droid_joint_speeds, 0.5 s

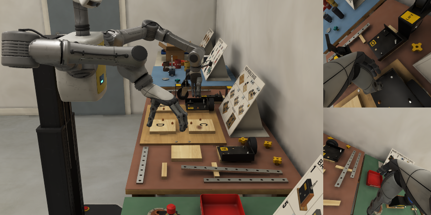R joints 95 122 -99 128 -108 54 -126, 433 -479 1074, 4 0 -100, 94 -35 4, 104, tips 9 -10 133, 25 112 135, 7 113 135, -11 113 131. L joints 74 76 -92 82 -90 70 -70, 603 426 901, -2 -45 -89, -4 -89 45, 24, tips 15 -30 134, 25 -71 135, 6 -71 135, -11 -72 131. Torso joints 738. Base. Camera 455 -1566 1508, -3 94 -33, 100 3 -2

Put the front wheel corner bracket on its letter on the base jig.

[-0.04, -0.48, 0.02, -0.09, -0.20, 0.26, 0.82, 0.21, 0.005, 0.026, 0.001, 0.000, -0.027, 0.001, 0.000, -0.028, 0.000, 0.000, -0.028, 0.000, 0.15, 0.19, 0.02, 0.28, -0.11, 0.16, 0.17, 0.76, 0.000, 0.000, 0.000, 0.000, 0.000, 0.000, 0.000, 0.000, 0.000, 0.000, 0.000, 0.000, 0.000, 0.000, 0.000, 0.000]
